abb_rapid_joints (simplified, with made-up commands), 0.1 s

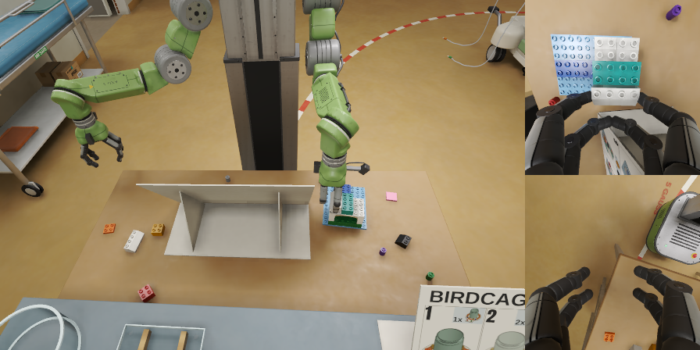R joints 60 -9 31 74 140 118 -30, 270 -523 90, 0 0 -100, -34 94 0, 62, tips 19 -39 146, 18 39 147, -18 39 147, -18 -38 147. L joints 3 -19 43 70 141 115 -48, 436 221 90, 1 2 -100, 99 -11 1, 57, tips 18 40 146, 18 -33 146, -18 -6 140, -18 5 140. Torso joints 808. Base. Camera 1011 117 802, -68 -10 -73, -7 100 -7
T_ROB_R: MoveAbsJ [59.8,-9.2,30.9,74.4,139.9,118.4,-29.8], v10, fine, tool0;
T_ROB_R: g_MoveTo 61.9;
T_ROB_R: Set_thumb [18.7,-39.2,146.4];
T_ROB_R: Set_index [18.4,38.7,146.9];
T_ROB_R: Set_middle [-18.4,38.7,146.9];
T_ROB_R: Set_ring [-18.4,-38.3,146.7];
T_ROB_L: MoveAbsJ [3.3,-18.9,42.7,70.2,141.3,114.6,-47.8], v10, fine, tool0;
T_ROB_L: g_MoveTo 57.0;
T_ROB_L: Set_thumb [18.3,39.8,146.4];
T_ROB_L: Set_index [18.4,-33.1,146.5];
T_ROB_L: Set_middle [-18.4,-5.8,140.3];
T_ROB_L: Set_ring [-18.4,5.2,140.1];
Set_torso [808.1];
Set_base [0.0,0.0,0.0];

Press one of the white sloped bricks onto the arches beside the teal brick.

T_ROB_R: g_MoveTo 62.2;
T_ROB_R: Set_index [18.4,38.7,146.6];
T_ROB_R: Set_middle [-18.4,39.0,146.9];
T_ROB_R: Set_ring [-18.4,-38.7,146.7];
T_ROB_L: MoveAbsJ [3.6,-18.5,42.1,69.9,141.8,113.7,-47.6], v30, fine, tool0;
T_ROB_L: g_MoveTo 42.4;
T_ROB_L: Set_thumb [18.3,11.0,139.3];
T_ROB_L: Set_index [18.4,6.3,132.4];
T_ROB_L: Set_middle [-18.4,6.6,133.9];
T_ROB_L: Set_ring [-18.4,-7.2,133.0];
Set_base [-0.1,0.0,0.0];
